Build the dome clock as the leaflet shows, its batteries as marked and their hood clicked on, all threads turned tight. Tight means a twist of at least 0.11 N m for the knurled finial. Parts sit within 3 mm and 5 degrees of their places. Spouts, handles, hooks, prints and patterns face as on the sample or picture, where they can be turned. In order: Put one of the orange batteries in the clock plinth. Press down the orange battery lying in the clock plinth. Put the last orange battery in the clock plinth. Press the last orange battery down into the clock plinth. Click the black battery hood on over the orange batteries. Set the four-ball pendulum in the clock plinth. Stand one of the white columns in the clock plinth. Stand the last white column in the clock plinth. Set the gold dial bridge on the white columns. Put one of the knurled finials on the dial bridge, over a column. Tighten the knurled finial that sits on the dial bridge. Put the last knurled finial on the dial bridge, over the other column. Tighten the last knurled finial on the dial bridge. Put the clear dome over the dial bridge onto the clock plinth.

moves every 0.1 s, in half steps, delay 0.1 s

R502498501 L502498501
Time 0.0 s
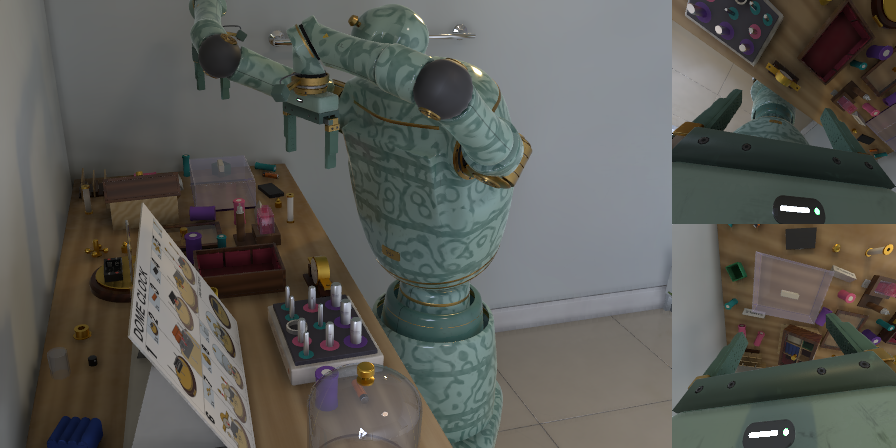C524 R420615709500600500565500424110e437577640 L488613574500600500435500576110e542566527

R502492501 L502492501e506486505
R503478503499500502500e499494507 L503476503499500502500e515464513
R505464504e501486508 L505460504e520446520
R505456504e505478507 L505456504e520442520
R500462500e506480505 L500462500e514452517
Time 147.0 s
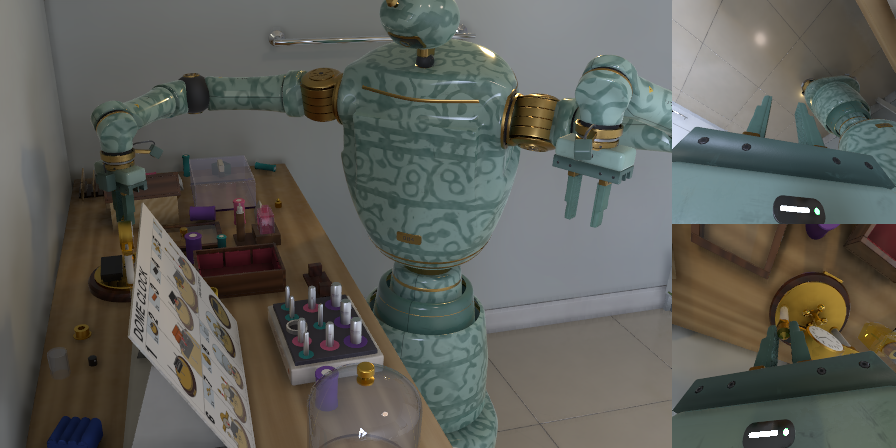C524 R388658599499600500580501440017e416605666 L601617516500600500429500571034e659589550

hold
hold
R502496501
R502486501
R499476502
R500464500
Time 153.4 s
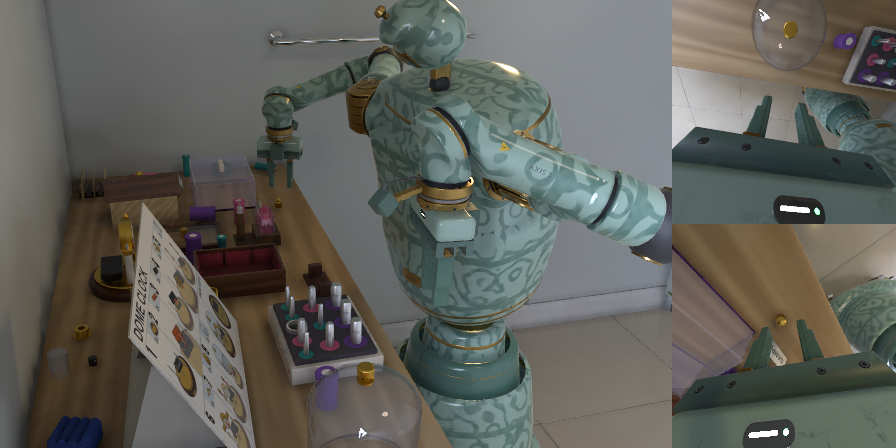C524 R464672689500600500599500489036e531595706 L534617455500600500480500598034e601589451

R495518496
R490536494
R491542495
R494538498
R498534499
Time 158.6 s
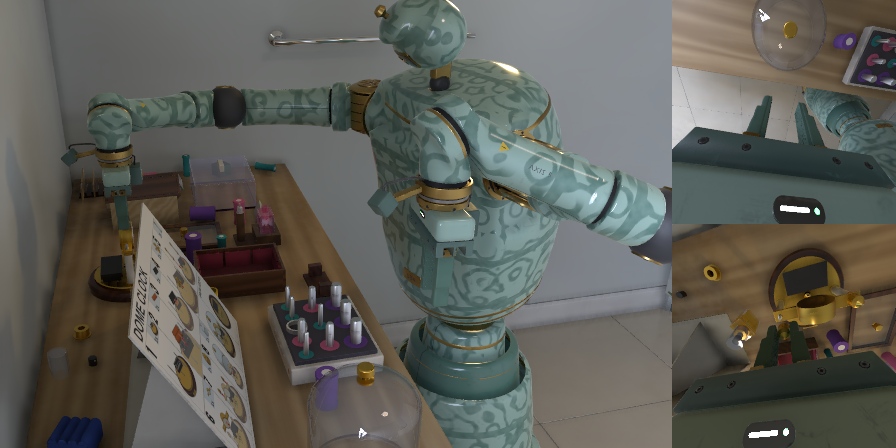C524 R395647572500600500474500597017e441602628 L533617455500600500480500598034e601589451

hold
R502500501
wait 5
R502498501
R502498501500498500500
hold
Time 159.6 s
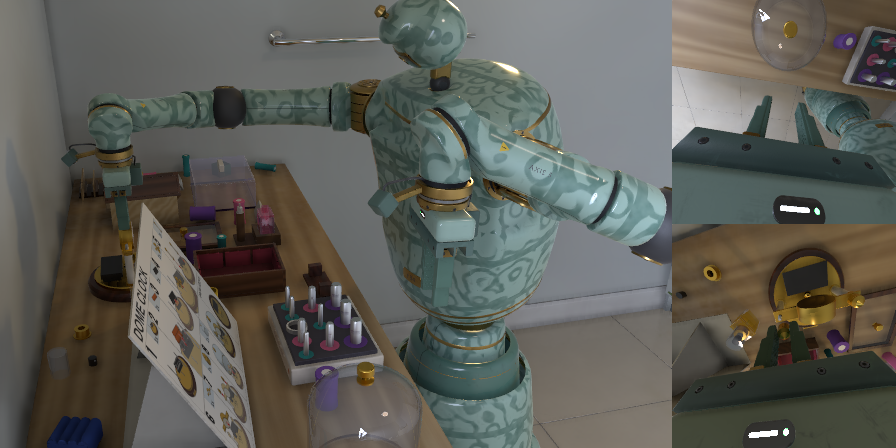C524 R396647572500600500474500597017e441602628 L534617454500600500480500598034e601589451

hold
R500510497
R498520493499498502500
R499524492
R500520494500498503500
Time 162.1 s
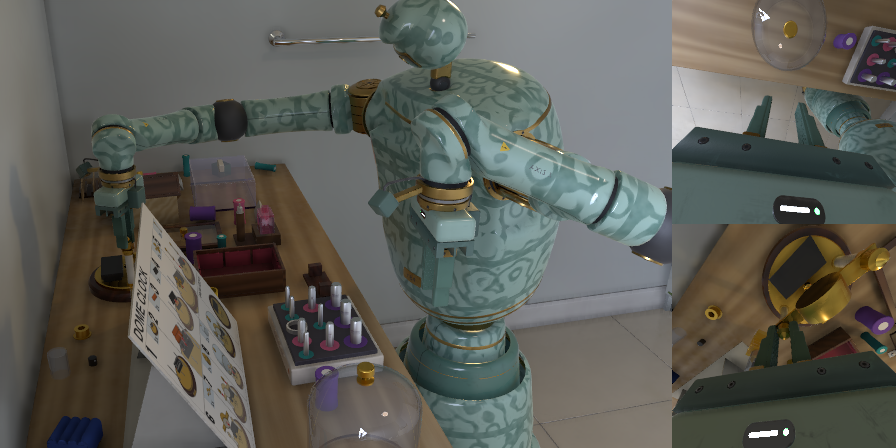C524 R396657571498600500531500595017e441609627 L534617454500600500480500598034e601589451

R502504501500606500500
R502504501500606500500e500500503
R502504501500606500500
R502504501500606500500e502504501
R502504501500606500500
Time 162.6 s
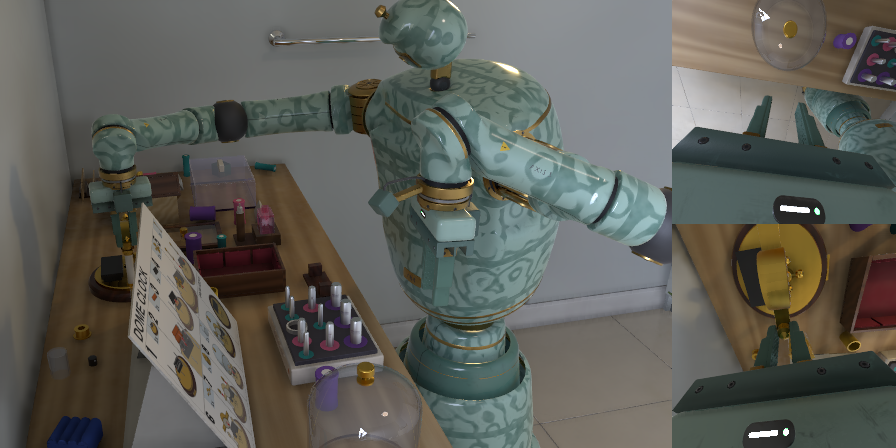C524 R396657571499600501596501528017e441610627 L534617455500600500480500598034e601589451

R502504501500606500500e500500503
R502504501500606500500
R500504500500606500500
R500504500500602500500
R500504500500580500500
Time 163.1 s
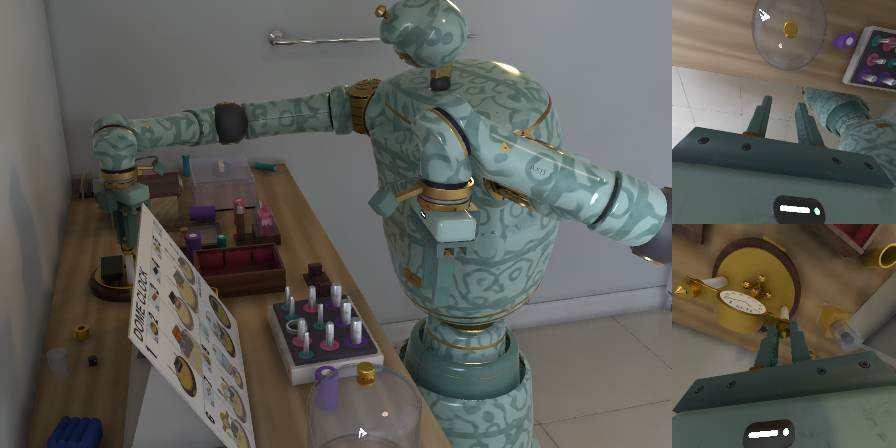C524 R397657571499600500577501437017e441611627 L534617455500600500480500598034e601589451

R500504500500554500510
R499504502500528500509
hold
hold
R502498501499492502500
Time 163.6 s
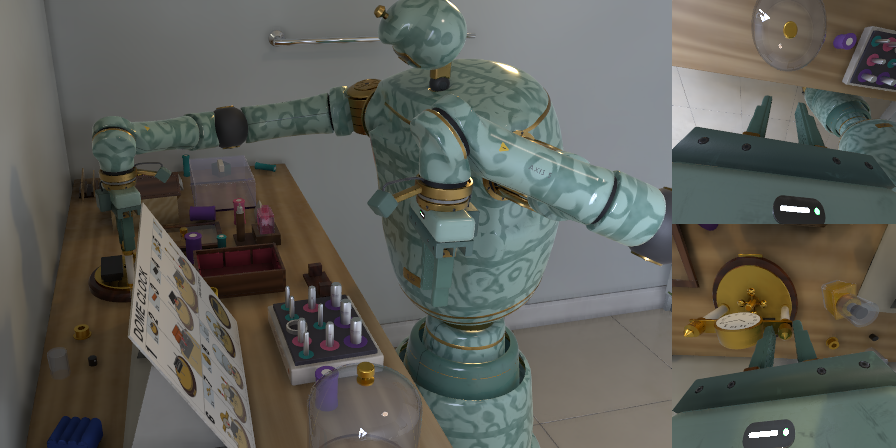C524 R396658571499600500551501414026e442613627 L533617454500600500480500598034e601589451

R500496500499452502500
R498496499500406500500
R498496499502384501500
R500496500500380500500
R502498501500380500500
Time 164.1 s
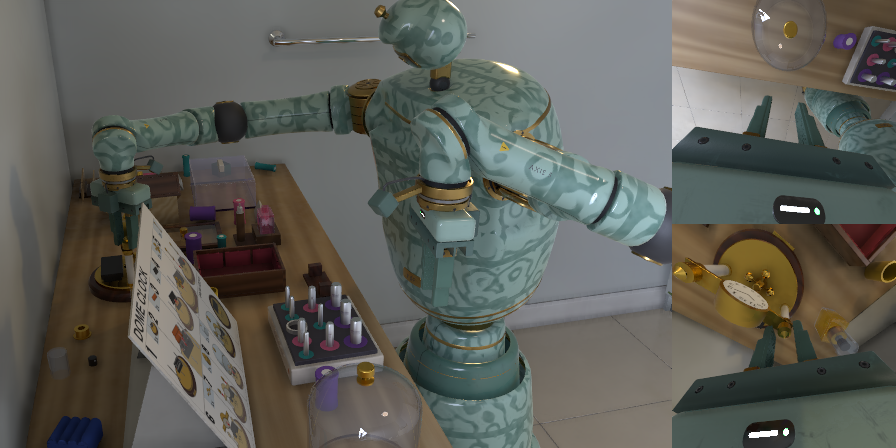C524 R396657571499600500594501466026e441610627 L534617454500600500480500598034e601589451

R502500501500380500500
R500498500500380500500
R500498500500380500500
R502498501500378500500
R502500501500380500500
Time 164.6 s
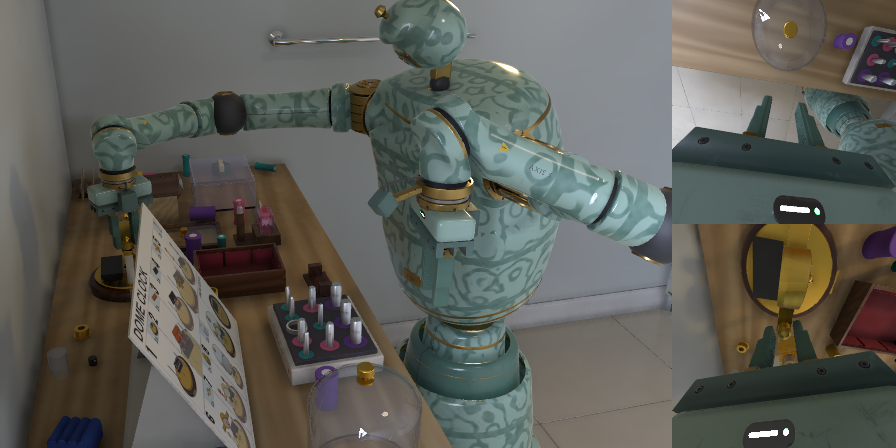C524 R396657571499600500572501570026e441605628 L534617454500600500480500598034e601589451

R500498500500380500500
R500498500500382500500
R503498500500380500500
R502500501500380500500
R500498500500380500500
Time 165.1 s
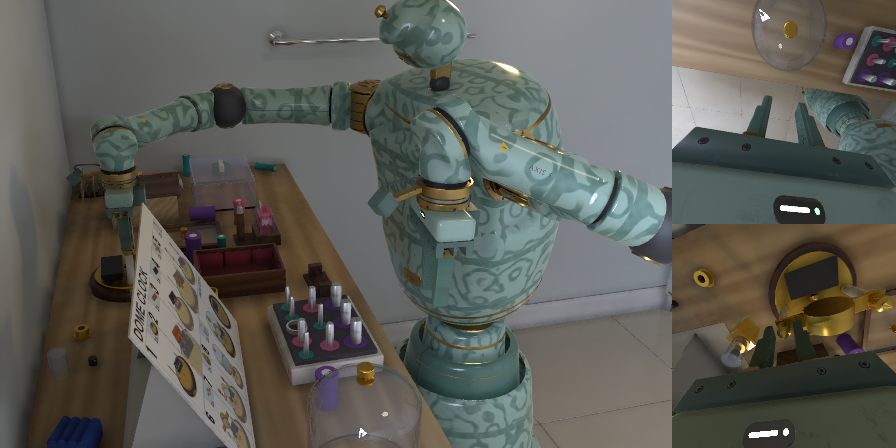C524 R396657571499600501469499595026e441601628 L534617454500600500480500598034e601589451

R502498501500380500500
R500498500500380500500
R502500501500382500500
R500498500498380499500
R502498501501380498500
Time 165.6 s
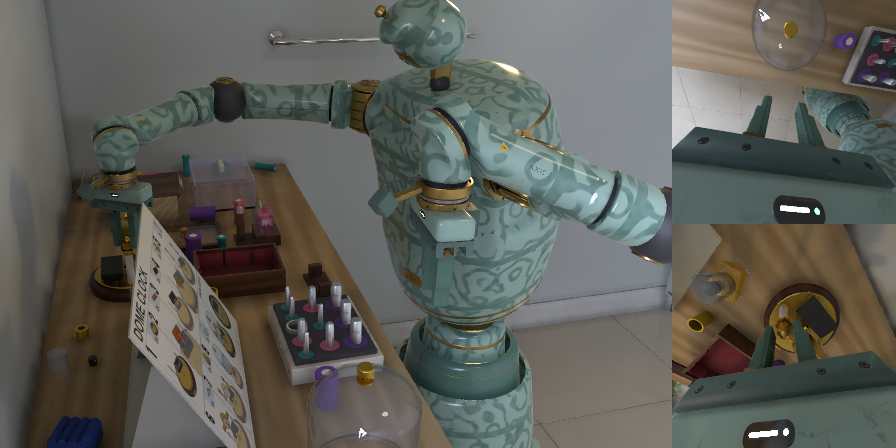C524 R396657571498600500401498514026e441598628 L534617454500600500480500598034e601589451

R502498501500378500500
R501498498500378500500
R500498500500380500500
R500500500500380500500
R502500501500378500500
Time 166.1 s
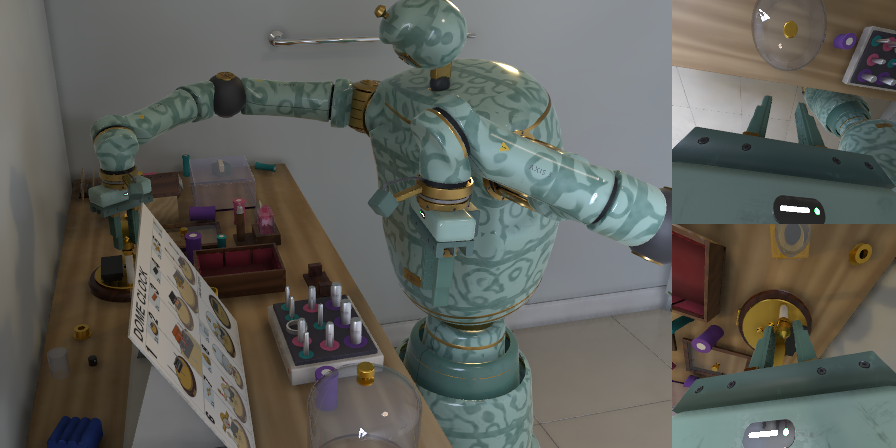C524 R396657571498600500444499417026e441595628 L534617454500600500480500598034e601589451

R502498501501388498500
R502498501501430498500
R500500500500474500500
hold
R502498501
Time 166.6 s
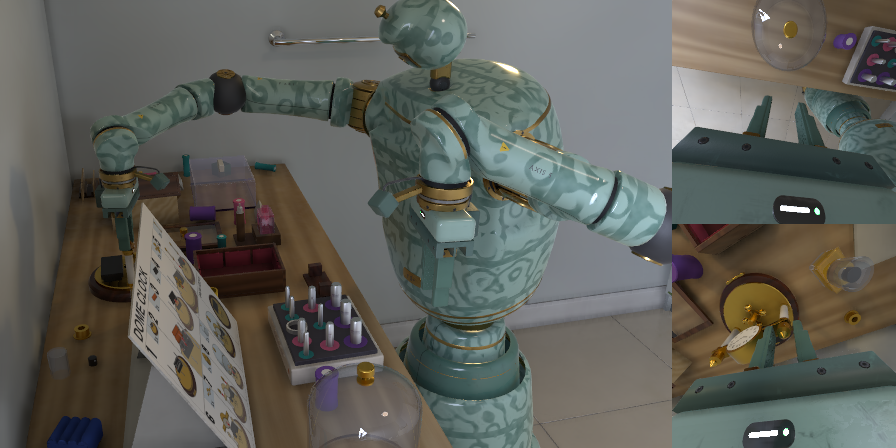C524 R396657571499600500506500400026e441594627 L534617454500600500480500598034e601589451

hold
R502498501500500500474
hold
hold
hold
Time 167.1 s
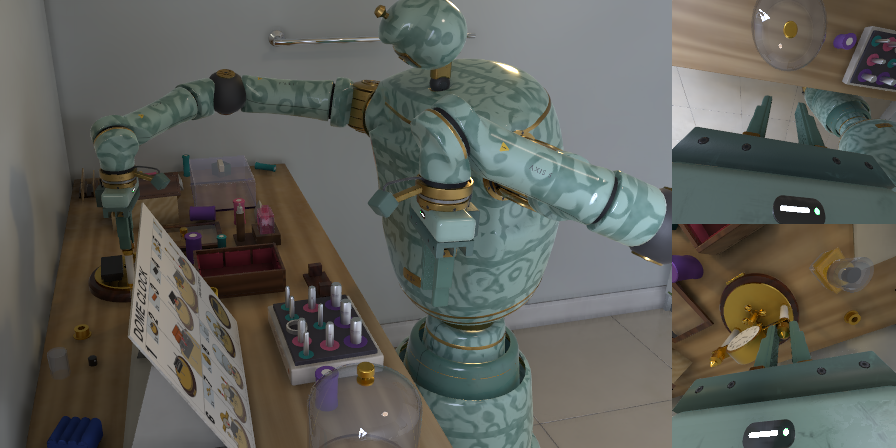C524 R396657571499600500506500400017e441594627 L534617454500600500480500598034e601589451

R500498500500508500500
R500500500500548500500
R500500500500590500500
R500500500500608500500
R499500502500612500500e500518506
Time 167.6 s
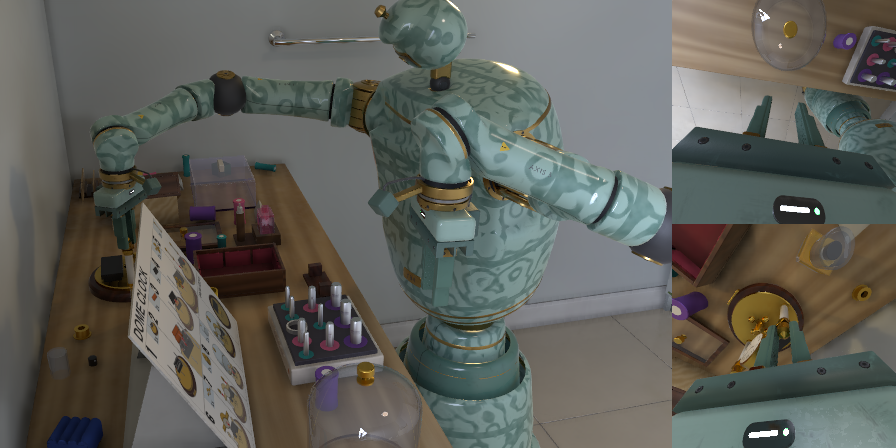C524 R396657571499600500462500407017e441594627 L534617454500600500480500598034e601589451

R500500503500612500500
R500500503500614500500
R500500500500616500500
R500500500502614501500
R502500501502614501500
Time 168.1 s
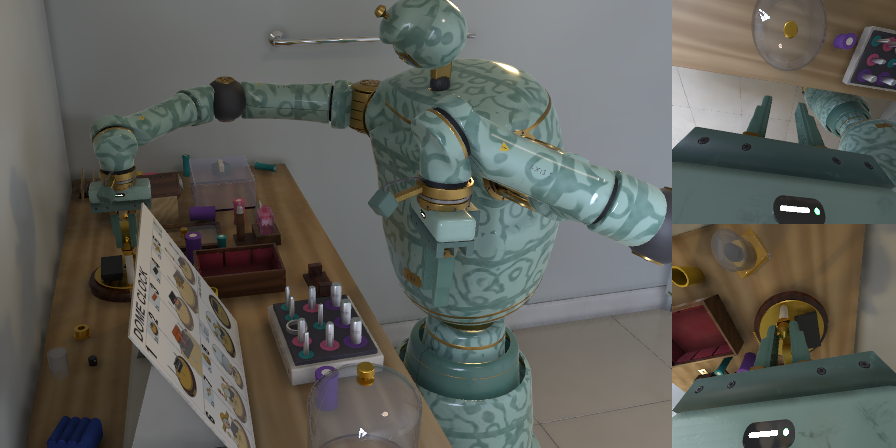C524 R396657571499600500401499486017e441598628 L534617454500600500480500598034e601589451

R502500501500616500500
R502500501499614502500
R502500501499612502500
R502500501500614500500
R502500501500614500500
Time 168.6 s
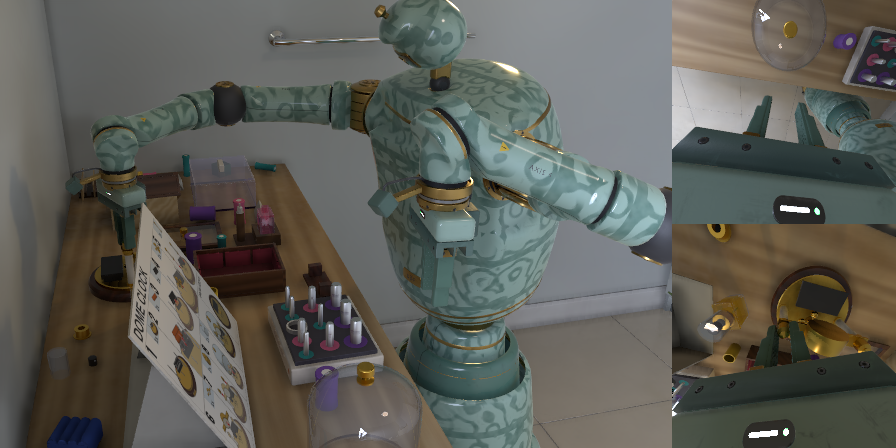C524 R396657571498600500439499579017e441600628 L533617454500600500480500598034e601589451

R502500501500614500500
R502500501500614500500
R502500501500614500500
R502500501500614500500
R502500501500614500500
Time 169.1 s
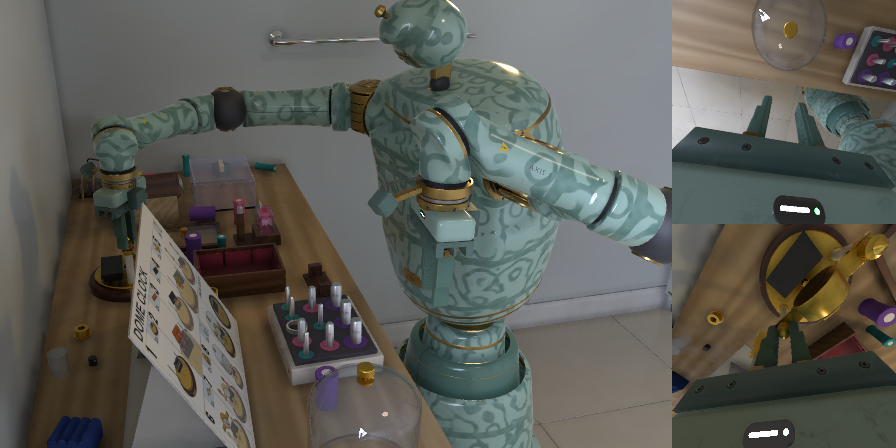C524 R396657571498600500539500592017e441603628 L534617454500600500480500598034e601589451

R502500501500614500500
R502500501500614500500
R500500500500612500500
R500500500500614500500
R500500500500614500500
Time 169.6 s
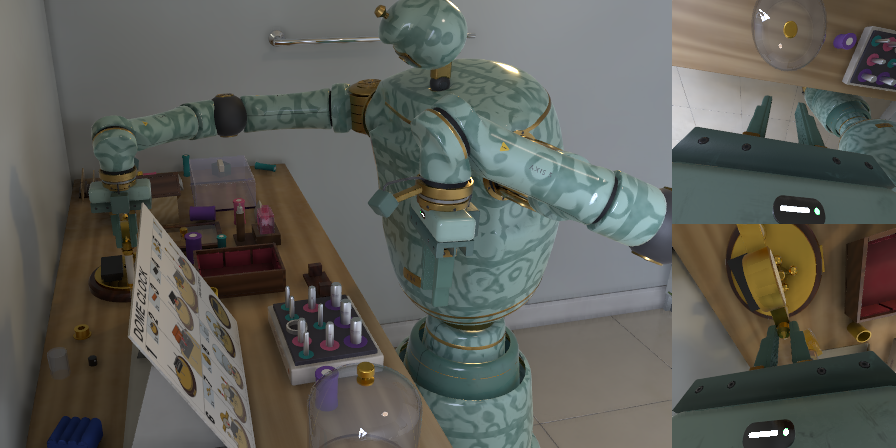C524 R396657571499600501599501511017e441607628 L534617454500600500480500598034e601589451

R500500500499612502500
R499500502499610502500e503524497
R499500502500586500500
R499500502500554500510
R499500502500528500509
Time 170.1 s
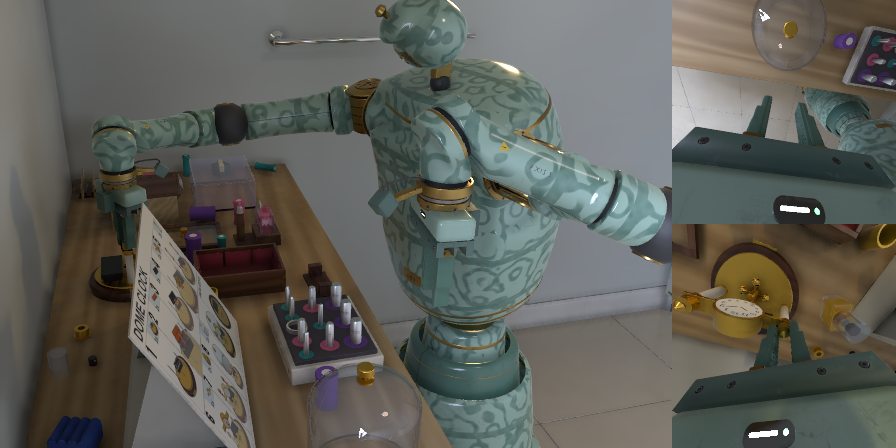C524 R396657571499600501570501428017e442611627 L534617454500600500480500598034e601588451

hold
R503498500
R503498500500490500500
R502498501500450500500
R500498500500406500500
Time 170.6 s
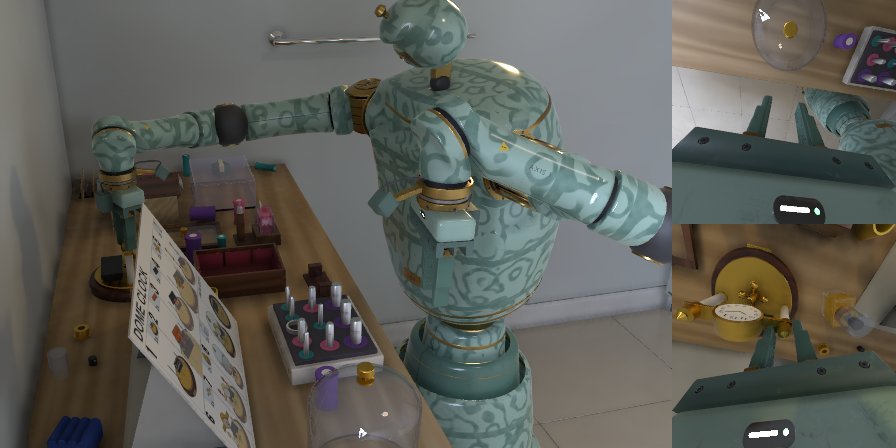C524 R396657571499600501569501428026e442612627 L534617454500600500480500598034e601588451

R500498500500384500500
R502498501500380500500
R502498501500378500500
R500498500500380500500
R500500500500380500500
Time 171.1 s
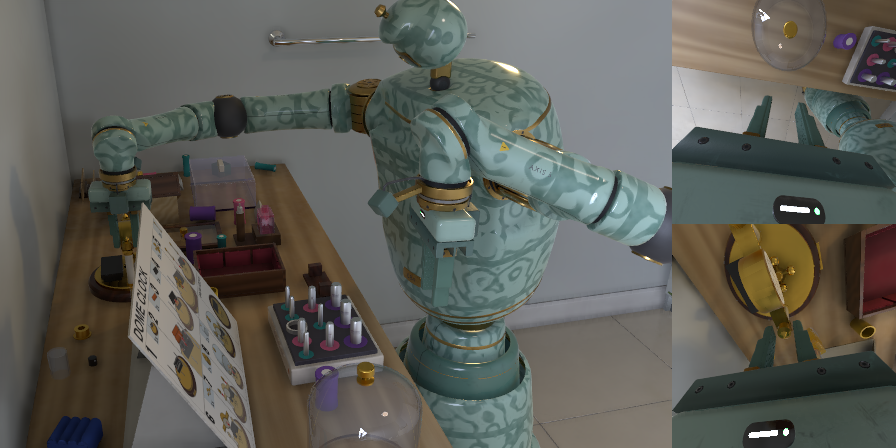C524 R396657571499600501596501526026e441607628 L534617455500600500480500598034e601588451

R502498501500380500500
R502498501500380500500
R500498500498380499500
R502500501500380500500
R502498501500382500500
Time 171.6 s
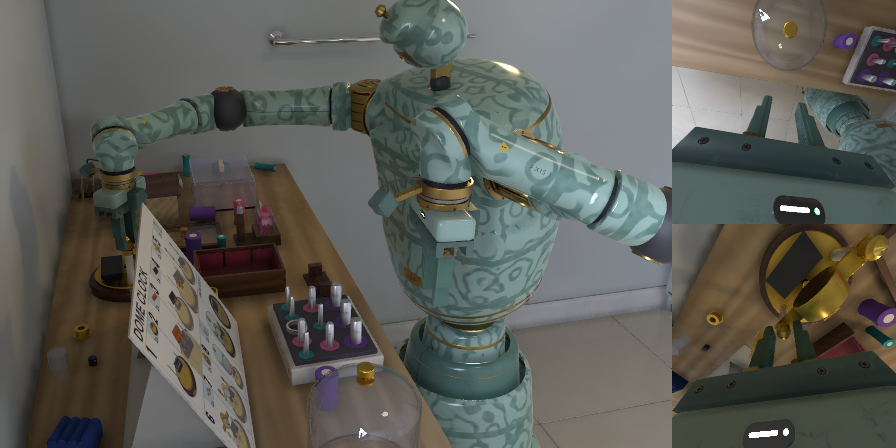C524 R396657571499600500519500598026e441603628 L534617454500600500480500598034e601588451

R502498501500382500500
R500498500500380500500
R500500500500378500500
R500498500500382500500
R503498500500380500500
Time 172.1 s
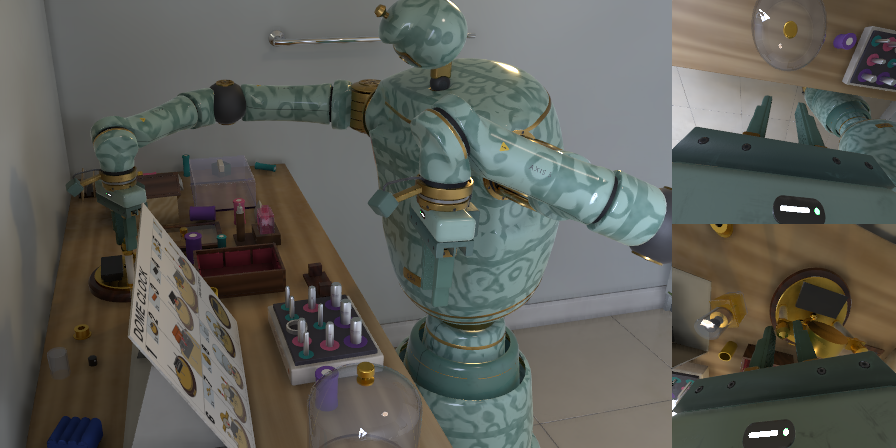C524 R396657571499600500420499560026e441600628 L534617454500600500480500598034e601588451

R503498500500380500500
R500498500500378500500
R500498500501380498500
R502498501501382498500
R502498501500380500500
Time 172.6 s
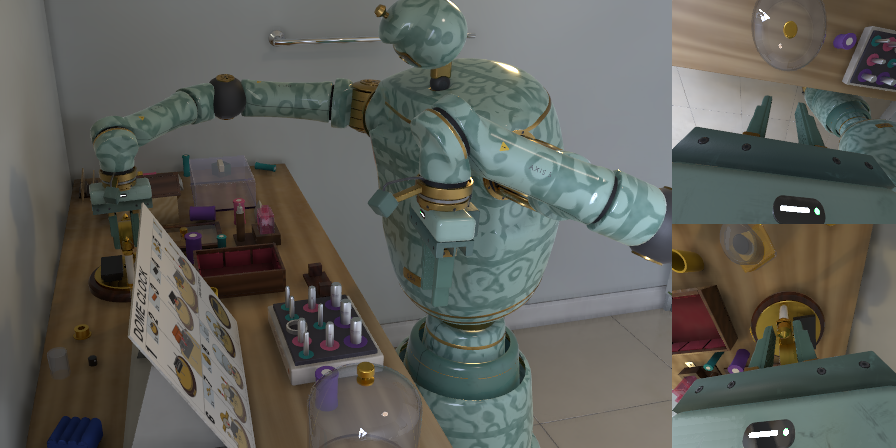C524 R396657571499600501411499454026e441596628 L534617454500600500480500598034e601588451

R502500501498380499500
R500500500500380500500
R500498500500380500500
R502498501500388500500
R502498501500428500500
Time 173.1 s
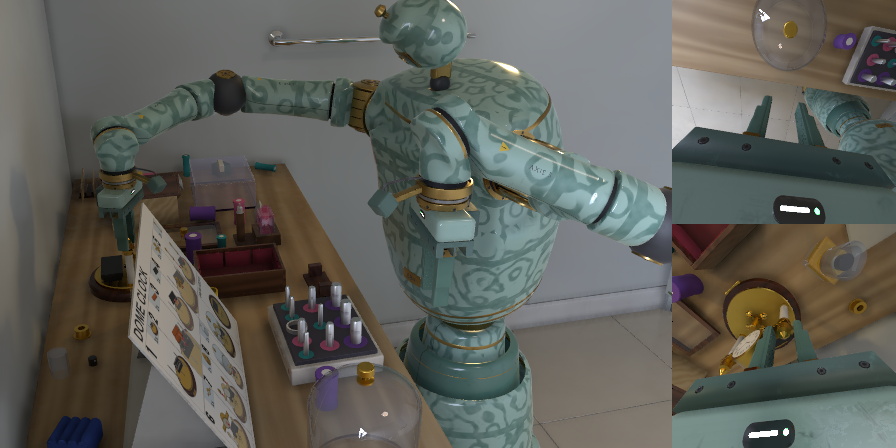C524 R396657571499600500500500400026e441594627 L534617454500600500480500598034e601588451

R500498500500474500500
hold
hold
R502500501500500500474
hold
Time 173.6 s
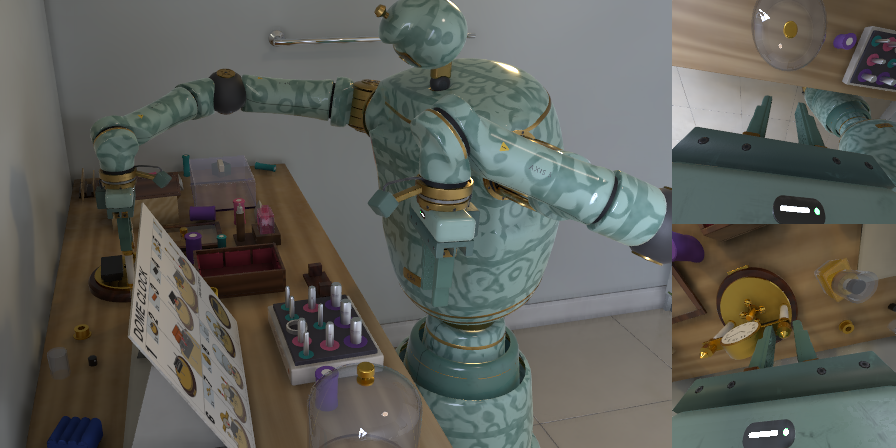C524 R396657571498600500522501402026e441593627 L534617454500600500480500598034e601588451

hold
hold
R502498501500508500500
R502500501500548500500
R502500501500592500500
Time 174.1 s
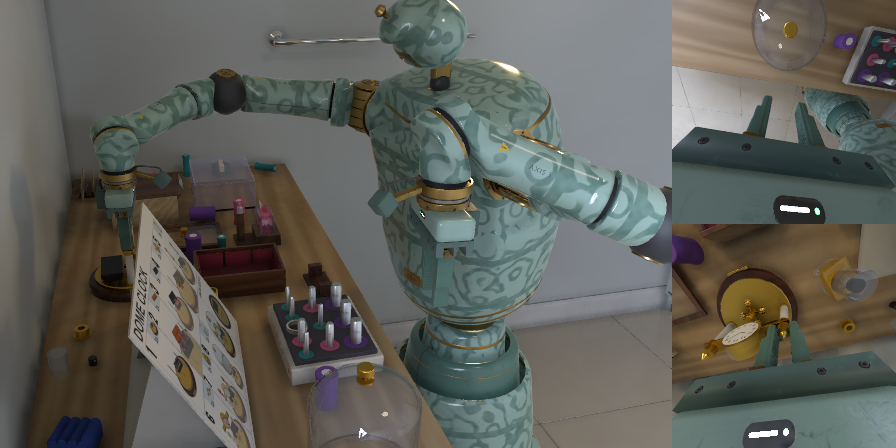C524 R396657571498600500516500401017e441594627 L533617454500600500480500598034e601588451

R502500501500614500500
R502500501500618500500e499516504
R502500501500618500500
R502500501500616500500
R502500501500616500500
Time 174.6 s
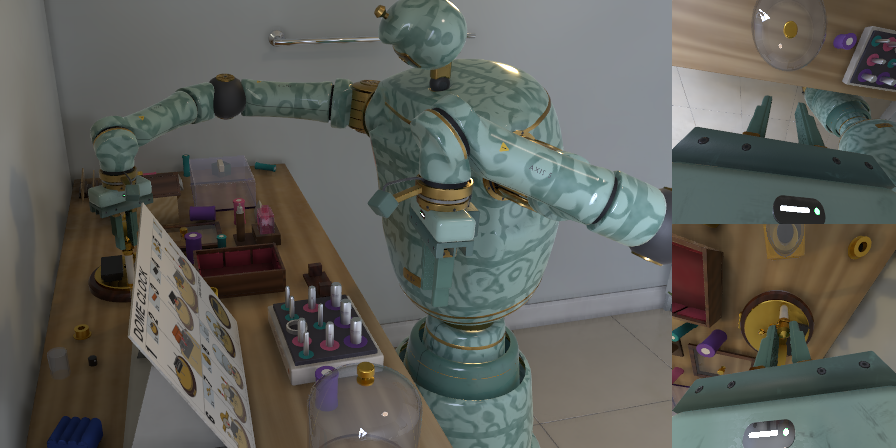C524 R396657571499600500423499437017e441596628 L534617454500600500480500598034e601589451

R500500500500618500500
R500500500500618500500
R500500500500618500500
R502500501500618500500
R502500501500616500500
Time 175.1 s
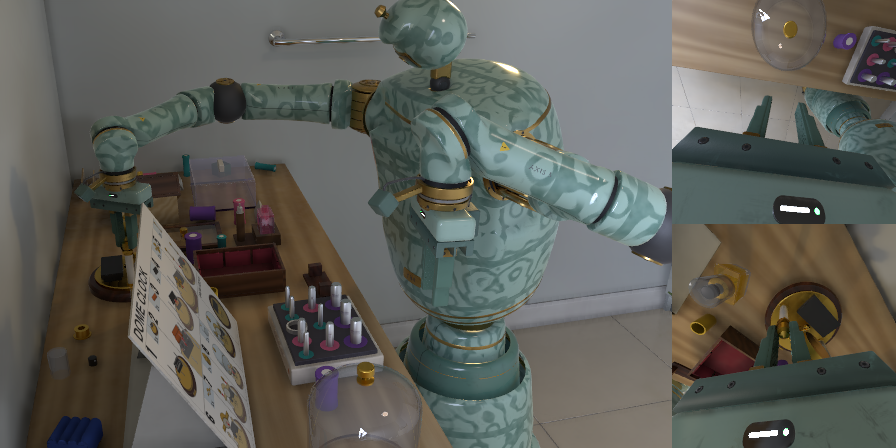C524 R396657571499600500408499539017e441599628 L534617454500600500480500598034e601589451

R502500501502616501500
R500500500502618501500
R500500500500618500500
R500500500500618500500
R500500503502616501500
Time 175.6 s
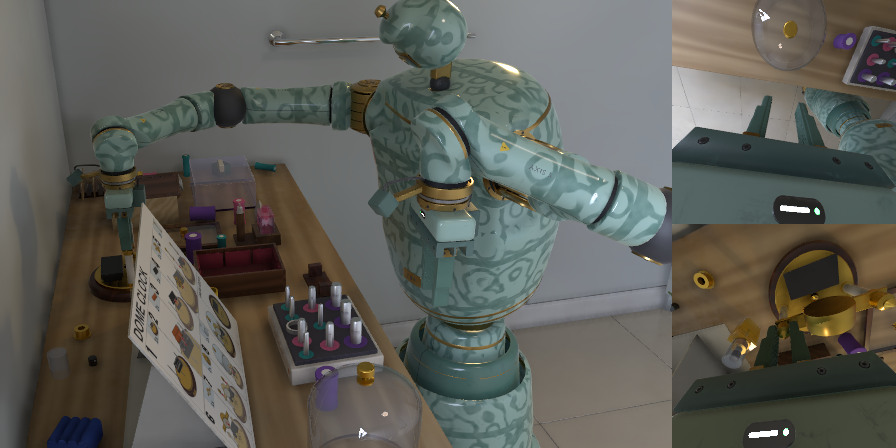C524 R396657571499600500492500600017e441601628 L534617454500600500480500598034e601589451

R500500503502616501500
R500500503500616500500e500520500
R500500500500616500500
R500500500500618500500
R500500500500618500500
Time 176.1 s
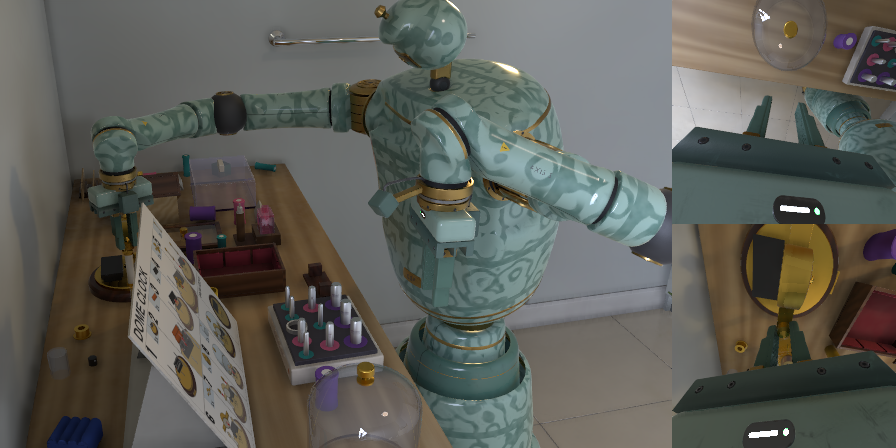C524 R396657571499600500584501554017e441606628 L534617454500600500480500598034e601589451

R500500503500618500500
R500500503500618500500
R500500503500616500500
R500500503500612500500
R502500501500586500500
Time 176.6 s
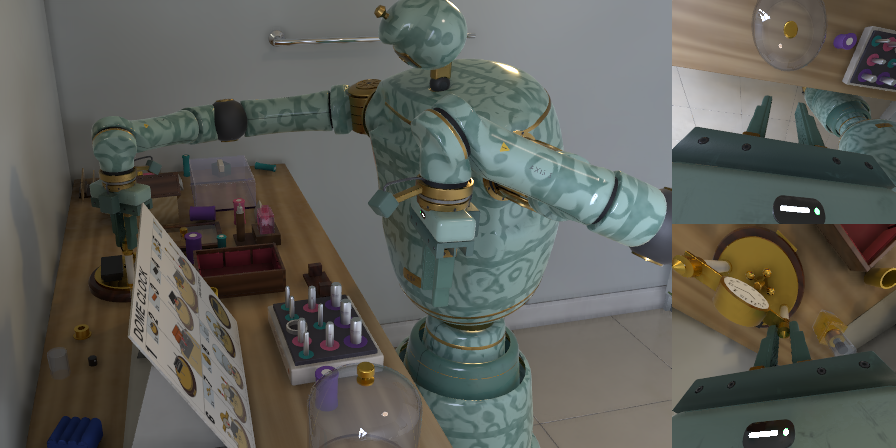C524 R396658571499600500587501451017e441609628 L534617454500600500480500598034e601589451

R502500501500556500510
R500500503500528500509
hold
hold
R501498498500492500500
